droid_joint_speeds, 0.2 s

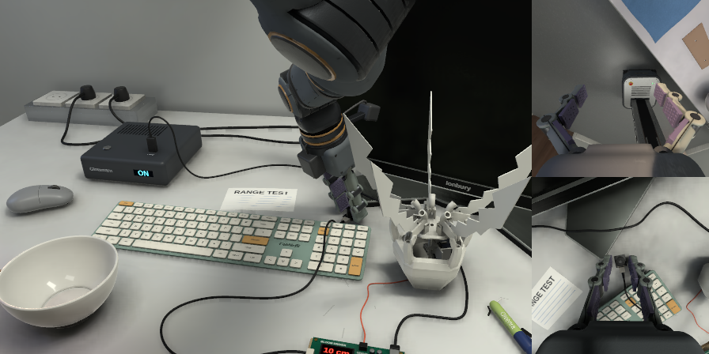R joints -5 45 59 30 -56 72, 341 -640 26, 3 -34 -94, -100 -8 0, 28. L joints 24 0 87 0 -111 0, 532 216 208, 0 0 -100, 0 -100 0, 106. Torso joints 829. Camera -230 -200 468, 78 -40 -47, -48 -87 -6

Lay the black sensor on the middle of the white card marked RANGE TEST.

[-0.05, 0.02, 0.05, 0.02, 0.03, 0.04, 1.00, 0.00, 0.00, 0.00, 0.00, 0.00, 0.00, 0.00, 0.000]
